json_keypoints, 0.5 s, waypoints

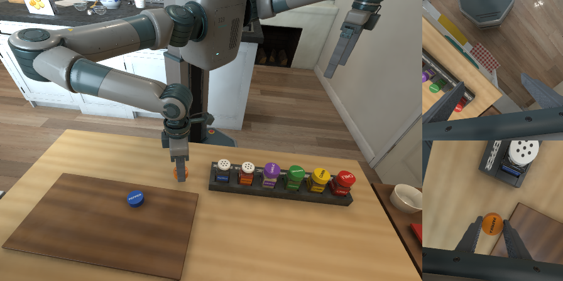R 372 -521 54, 1 0 -100, 77 -64 1, 46. L 586 -17 318, 0 0 -100, 0 100 0, 128. Base. Camera 703 -799 593, -45 58 -68, 75 65 5
{"right": {"points": [371.1, -520.7, 174.1, 346.6, -499.6, 54.0, 397.1, -542.0, 54.3]}, "left": {"points": [585.9, -17.2, 438.4, 585.6, 57.1, 318.6, 585.6, -90.9, 318.2]}, "base": [0.0, 0.0, 0.000]}

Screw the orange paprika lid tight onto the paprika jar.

{"right": {"points": [445.7, -464.8, 253.5, 420.6, -477.8, 133.6, 470.4, -452.4, 133.4]}, "left": {"points": [586.0, -17.3, 438.2, 585.8, 56.9, 318.3, 585.8, -91.1, 318.1]}, "base": [0.0, 0.0, 0.001]}
